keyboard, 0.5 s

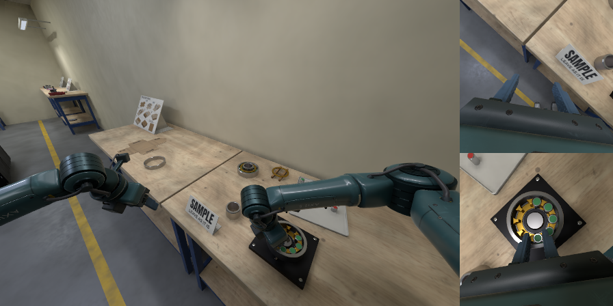R 143 454 280, 42 90 15, 35 -1 -94, 24. L -266 366 329, 8 90 43, 99 -1 -16, 68. Base. Head -1 29. Camera 514, 0 49 87, 100 0 0

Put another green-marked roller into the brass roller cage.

R> d62 r19 w66 q10
